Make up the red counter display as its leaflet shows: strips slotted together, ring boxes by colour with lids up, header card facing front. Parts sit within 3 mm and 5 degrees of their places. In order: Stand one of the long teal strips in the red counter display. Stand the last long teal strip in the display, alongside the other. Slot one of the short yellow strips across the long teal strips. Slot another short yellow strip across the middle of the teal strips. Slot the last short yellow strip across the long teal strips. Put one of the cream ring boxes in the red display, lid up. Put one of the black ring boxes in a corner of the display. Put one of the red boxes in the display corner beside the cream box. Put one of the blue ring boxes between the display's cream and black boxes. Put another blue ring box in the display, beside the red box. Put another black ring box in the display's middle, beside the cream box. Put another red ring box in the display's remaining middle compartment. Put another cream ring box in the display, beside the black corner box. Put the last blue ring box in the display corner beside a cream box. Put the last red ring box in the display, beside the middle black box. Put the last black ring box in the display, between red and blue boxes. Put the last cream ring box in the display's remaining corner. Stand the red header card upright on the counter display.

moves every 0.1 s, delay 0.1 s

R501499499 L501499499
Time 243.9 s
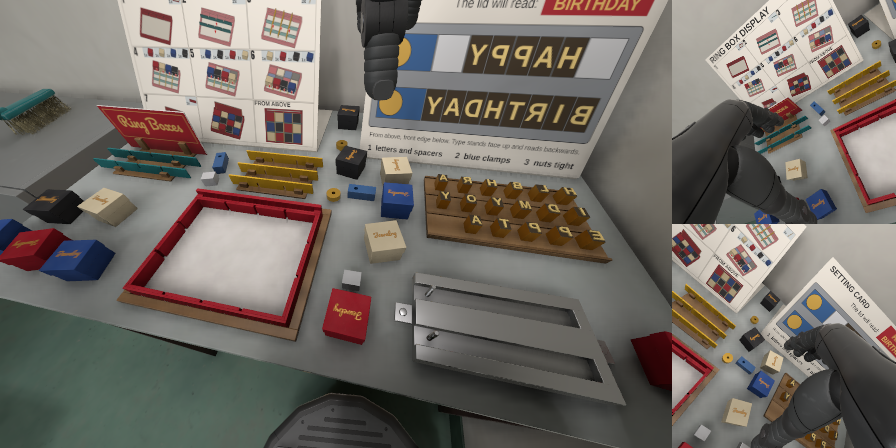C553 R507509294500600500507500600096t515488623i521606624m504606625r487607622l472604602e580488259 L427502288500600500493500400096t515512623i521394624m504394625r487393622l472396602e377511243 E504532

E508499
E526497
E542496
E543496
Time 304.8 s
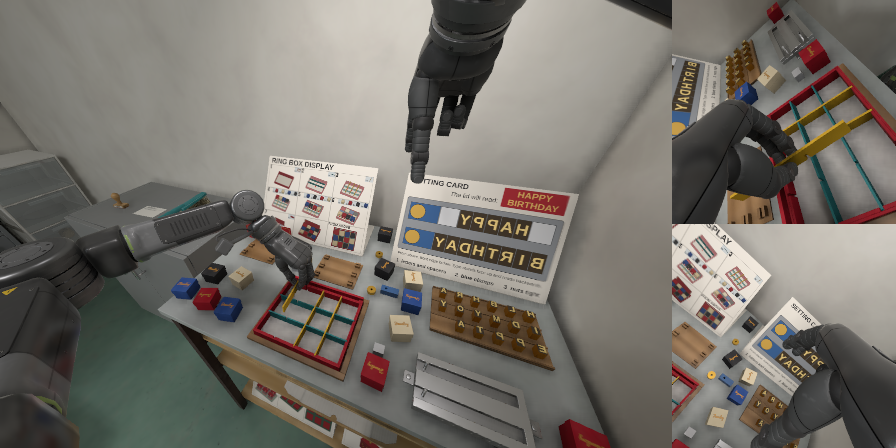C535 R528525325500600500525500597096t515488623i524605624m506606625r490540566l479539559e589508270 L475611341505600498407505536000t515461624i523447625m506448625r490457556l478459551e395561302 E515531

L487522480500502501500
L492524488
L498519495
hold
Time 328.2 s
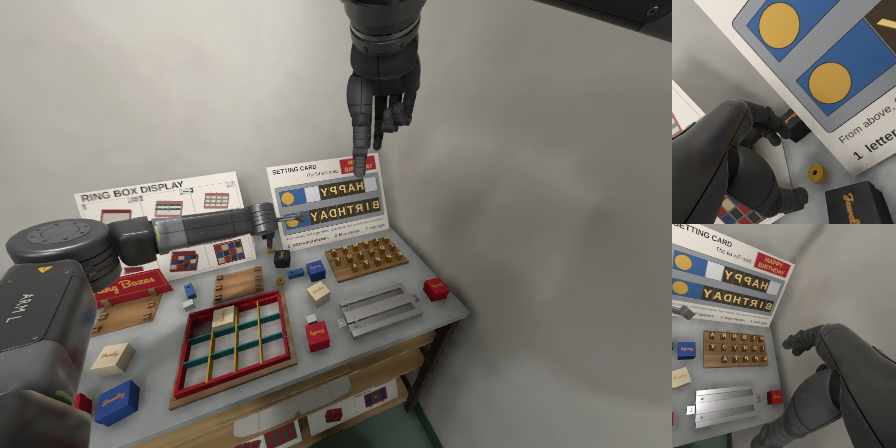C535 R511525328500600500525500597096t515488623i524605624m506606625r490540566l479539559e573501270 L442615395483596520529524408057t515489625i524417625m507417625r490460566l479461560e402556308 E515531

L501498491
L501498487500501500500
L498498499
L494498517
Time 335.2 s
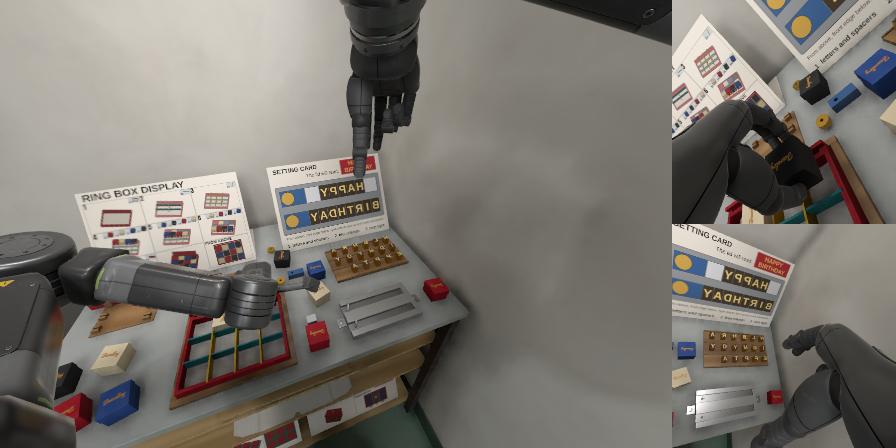C535 R511525329500600500525500597096t515488623i524605624m506606625r490540566l479539559e573501270 L454615338483596520530525408045t515485625i523425625m506425625r490458556l478458551e394557302 E515531

hold
L500504498506500498500
L500509497512500495500
L499511494514500493500
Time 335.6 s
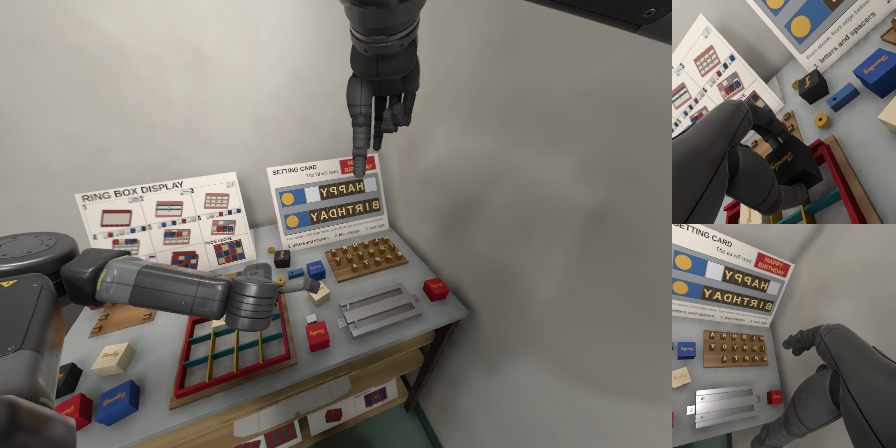C535 R511525329500600500525500597096t515488623i524605624m506606625r490540566l479539559e573501270 L455616338484596523530527408045t515485625i523425625m506425625r490458556l478458551e394557302 E515531

L498509494512500494500
L498507493
L498506494500500500500
L501505499493500503500
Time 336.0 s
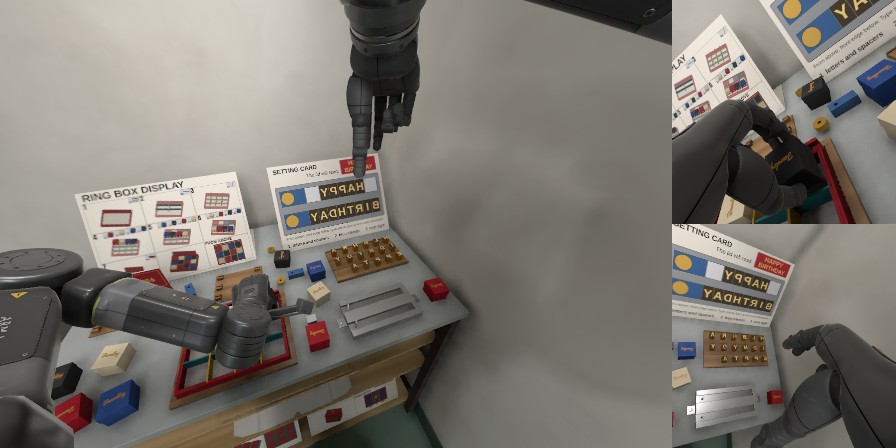C535 R511525329500600500525500597096t515488623i524605624m506606625r490540566l479539559e573501271 L454620336491592537532538413045t515485625i523425625m506425625r490458556l478458551e392562300 E515531

L503505504489500506500e508492508
L504504506488500506500
L503502505489500505500t500493499i500504499m500504499
L502500502t500497500i500501500m500501500
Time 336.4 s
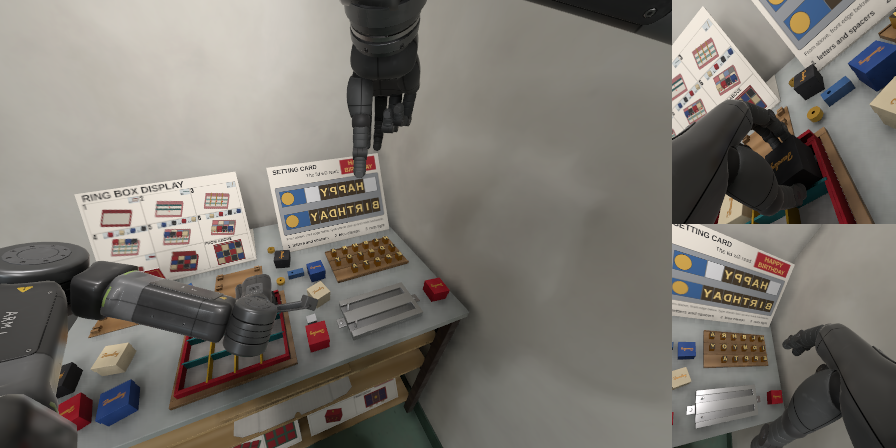C535 R511525329500600500525500597096t515488623i524605624m506606625r490540566l479539559e573501270 L454622337485595526530529409045t515485625i524425625m506425625r490458556l478458551e394560302 E515531

Lt500501500i500499500m500499500
L501498498500500501500t500501500i500498500m500498500
Lt500501500i500498500m500498500
L501499499t500502500i500497500m500497500
